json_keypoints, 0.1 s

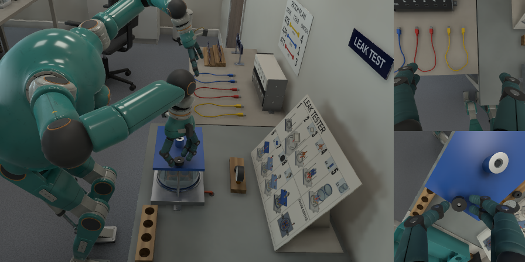R 437 -312 172, 1 0 -100, 76 65 1, 36, tips 0 -27 146, 12 26 146, -12 26 146. L 502 220 220, 39 -4 -92, -8 -100 1, 126, tips 0 84 140, 12 -83 142, -12 -82 141. Base. Camera 437 -1021 775, 5 81 -58, 100 -2 6
{"right": {"points": [435.9, -311.5, 292.5, 415.3, -329.7, 172.3, 458.2, -293.4, 172.6], "thumb": [0.0, -27.3, 145.5], "index": [11.5, 26.0, 146.1], "middle": [-11.5, 25.7, 146.4]}, "left": {"points": [455.3, 224.7, 330.4, 496.1, 147.5, 220.3, 507.9, 293.1, 219.5], "thumb": [0.0, 84.0, 140.3], "index": [11.5, -82.5, 142.0], "middle": [-11.5, -82.2, 141.5]}, "base": [0.0, 0.0, 0.000]}

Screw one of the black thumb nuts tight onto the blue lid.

{"right": {"points": [436.0, -311.5, 291.5, 419.1, -326.4, 171.4, 454.4, -296.7, 171.6], "thumb": [0.0, -22.3, 145.5], "index": [11.5, 17.0, 146.1], "middle": [-11.5, 21.7, 146.4]}, "left": {"points": [455.2, 224.7, 330.5, 496.1, 147.5, 220.5, 507.9, 293.2, 219.7], "thumb": [0.0, 84.3, 140.1], "index": [11.5, -83.1, 141.3], "middle": [-11.5, -82.3, 141.4]}}
